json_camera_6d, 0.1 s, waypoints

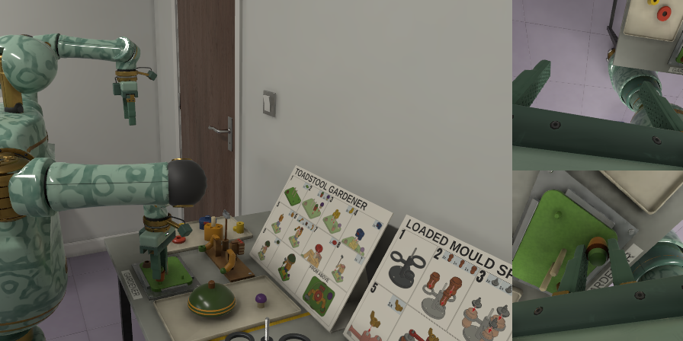R -247 258 1229, -2 96 29, -25 28 -93, 26. L -408 -170 1552, -1 96 29, 37 27 -89, 110. Base. Camera 654, 1 -96 -29
{"right": {"position": [-0.247, 0.258, 1.229], "rotation": [0.969, 0.087, -0.232, -0.247, 0.278, -0.928], "gripper": 0.026}, "left": {"position": [-0.408, -0.170, 1.552], "rotation": [0.930, -0.100, 0.354, 0.368, 0.271, -0.889], "gripper": 0.110}, "base": [0.000, 0.000, 0.000]}

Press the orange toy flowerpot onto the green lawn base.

{"right": {"position": [-0.247, 0.271, 1.234], "rotation": [0.966, 0.085, -0.242, -0.257, 0.286, -0.923], "gripper": 0.016}, "left": {"position": [-0.409, -0.169, 1.552], "rotation": [0.930, -0.098, 0.355, 0.368, 0.272, -0.889], "gripper": 0.110}, "base": [0.000, 0.000, 0.000]}
